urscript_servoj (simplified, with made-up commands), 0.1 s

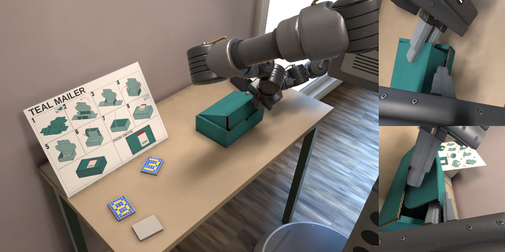R joints 41 34 -110 88 33 5 -20, 459 -48 115, 48 85 -22, 41 0 91, 7. L joints 61 12 -111 105 -37 -52 62, 405 -22 106, 35 -36 -86, -92 3 -39, 0. Torso joints 924. Camera -104 973 875, 51 -60 -62, -76 -65 0
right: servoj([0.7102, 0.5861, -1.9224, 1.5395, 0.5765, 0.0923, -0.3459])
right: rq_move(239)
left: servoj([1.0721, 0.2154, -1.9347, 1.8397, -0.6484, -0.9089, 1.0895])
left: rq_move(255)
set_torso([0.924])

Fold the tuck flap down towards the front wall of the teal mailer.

right: servoj([0.6810, 0.5705, -1.9243, 1.4975, 0.6167, 0.1347, -0.3938])
right: rq_move(255)
left: servoj([1.0805, 0.2283, -1.9144, 1.8972, -0.7096, -0.9398, 1.1474])
